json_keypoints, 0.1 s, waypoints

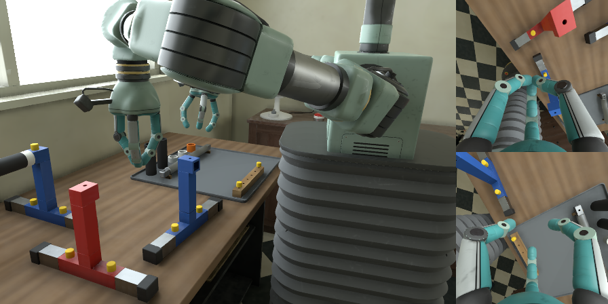R 487 -103 1023, 6 33 -94, 41 -87 -28, 62, tips 0 -39 146, 33 20 146, -34 20 146. L 457 315 1058, 0 0 -100, 99 -14 0, 0, tips 0 7 146, 7 -4 147, -6 -4 147. Base. Camera 132 866 1280, 24 -92 -32, -96 -26 2
{"right": {"points": [479.5, -143.7, 1136.1, 470.3, -67.9, 1034.8, 503.8, -139.1, 1011.7], "thumb": [0.0, -39.2, 146.3], "index": [33.3, 19.6, 146.5], "middle": [-33.9, 19.6, 146.2]}, "left": {"points": [456.6, 314.2, 1178.0, 466.6, 313.3, 1058.0, 446.8, 316.2, 1058.0], "thumb": [0.0, 7.4, 146.2], "index": [6.9, -3.9, 146.9], "middle": [-6.1, -4.1, 146.7]}, "base": [0.0, 0.0, 0.000]}

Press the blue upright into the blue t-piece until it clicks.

{"right": {"points": [498.0, -197.6, 1123.1, 507.6, -136.5, 1012.6, 496.2, -215.4, 997.7], "thumb": [0.0, -38.9, 146.2], "index": [33.2, 19.7, 146.3], "middle": [-34.2, 19.6, 146.2]}, "left": {"points": [441.3, 219.7, 1174.9, 451.0, 218.1, 1054.9, 431.2, 221.0, 1054.9], "thumb": [0.0, 3.5, 144.6], "index": [2.0, -1.5, 144.5], "middle": [-1.3, -1.9, 144.5]}, "base": [-0.1, -0.1, 0.000]}
